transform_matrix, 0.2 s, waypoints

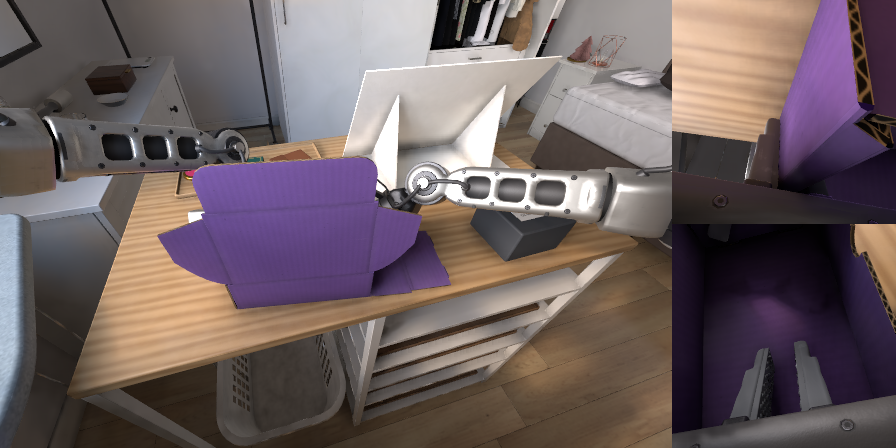R 450 -55 838, 3 69 -72, 100 -2 2, 20. L 411 110 850, -59 2 -81, -3 -100 0, 9. Base. Head -8 44. Camera 118 -12 1241, 71 -10 -69, -14 -99 0
right matrix: 0.003 1.000 0.027 0.450 0.719 -0.021 0.695 -0.055 0.695 0.017 -0.719 0.838; gripper: 0.020
left matrix: 0.810 -0.034 -0.586 0.411 -0.026 -0.999 0.021 0.110 -0.586 -0.001 -0.810 0.850; gripper: 0.009
base: 0.000 0.000 0.000
head: -0.140 0.768

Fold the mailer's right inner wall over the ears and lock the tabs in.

right matrix: 0.018 1.000 0.013 0.447 0.723 -0.022 0.690 -0.056 0.690 -0.003 -0.723 0.822
left matrix: 0.809 -0.043 -0.586 0.411 -0.036 -0.999 0.024 0.110 -0.587 0.002 -0.810 0.822; gripper: 0.008
base: 0.000 0.000 -0.001
head: -0.140 0.767
